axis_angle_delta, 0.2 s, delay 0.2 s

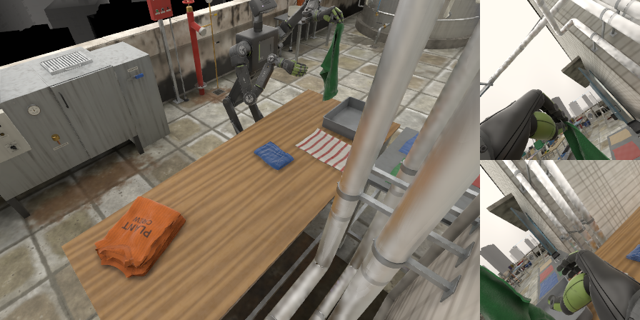R 469 -47 381, 74 65 -17, 67 -73 13, 49, tips 15 15 124, 21 79 126, 4 79 126, -13 79 122, -28 81 110. L 551 129 619, 89 7 -45, -45 -3 -89, 0, tips 14 -39 125, 22 -50 126, 4 -53 126, -12 -47 122, -28 -49 109. Base. Camera 1356 -1458 1113, -54 49 -68, 70 71 -4

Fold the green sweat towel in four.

right position: -0.3 1.6 0.5; rotation: -0.02 -0.10 -0.99 3.7; thumb: 0.0 0.0 0.0; index: 0.0 0.0 0.0; middle: 0.0 0.0 0.0; ring: 0.0 -0.1 0.0; little: 0.0 0.0 0.0
left position: 0.6 -0.4 0.0; rotation: -0.01 -0.05 1.00 6.8; thumb: 0.5 -3.5 -1.7; index: -0.4 1.9 -0.9; middle: 0.1 1.2 -0.6; ring: 0.0 -0.1 0.0; little: 0.0 -0.1 0.0
base: 0.0 0.0 0.0
